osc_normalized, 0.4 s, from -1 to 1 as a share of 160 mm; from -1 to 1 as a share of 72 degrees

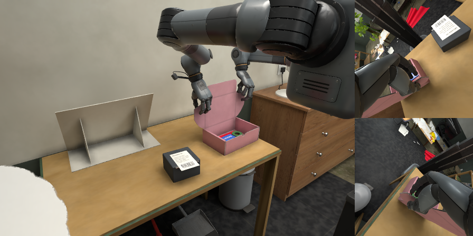R 618 -185 200, 25 18 -95, -96 -10 -27, 22, tips 17 28 123, 25 66 124, 6 66 125, -13 40 67. L 575 107 203, 31 -11 -95, 94 17 28, 21, tips 17 -28 123, 25 -66 124, 6 -65 124, -13 -41 67. Base. Camera -235 615 592, 82 -40 -41, -45 -89 -3

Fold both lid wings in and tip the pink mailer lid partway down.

[0.000, 0.000, 0.000, 0.000, 0.000, 0.000, 0.79, 0.000, 0.036, 0.000, -0.002, -0.043, 0.000, 0.000, -0.050, 0.003, 0.000, 0.000, 0.000, 0.000, 0.000, 0.000, 0.000, 0.000, 0.000, 0.80, 0.000, -0.036, 0.000, -0.003, 0.046, 0.000, 0.000, 0.040, 0.001, 0.000, 0.000, 0.000, 0.000, 0.000, 0.000]
